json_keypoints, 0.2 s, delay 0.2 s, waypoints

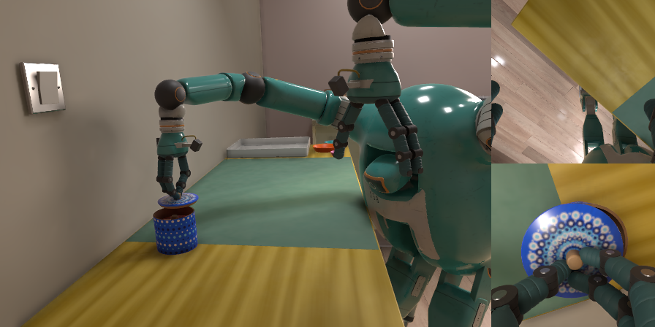R 649 -210 1014, 6 5 -100, 82 57 8, 1, tips 0 -10 145, 12 13 148, -12 2 144. L 452 229 1137, 0 0 -100, 0 -100 0, 126, tips 0 75 145, 12 -74 147, -12 -74 147. Base. Camera 895 648 1268, -45 -87 -22, -88 47 -6
{"right": {"points": [641.3, -215.8, 1133.5, 640.3, -216.2, 1013.1, 657.6, -204.3, 1014.7], "thumb": [0.0, -10.5, 145.2], "index": [11.5, 13.5, 147.5], "middle": [-11.5, 2.0, 144.0]}, "left": {"points": [451.7, 229.0, 1256.5, 451.9, 155.9, 1136.5, 451.7, 302.0, 1136.5], "thumb": [0.0, 75.1, 145.4], "index": [11.5, -74.1, 146.5], "middle": [-11.5, -74.1, 146.5]}, "base": [0.0, 0.0, 0.000]}

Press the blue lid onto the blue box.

{"right": {"points": [653.2, -208.3, 1124.5, 652.5, -208.5, 1004.1, 669.0, -197.2, 1005.7], "thumb": [0.0, -2.7, 141.8], "index": [11.5, 1.5, 142.5], "middle": [-11.5, 1.9, 143.7]}, "left": {"points": [452.1, 229.3, 1256.1, 452.3, 156.2, 1136.2, 452.1, 302.3, 1136.1]}, "base": [0.2, 0.3, 0.000]}
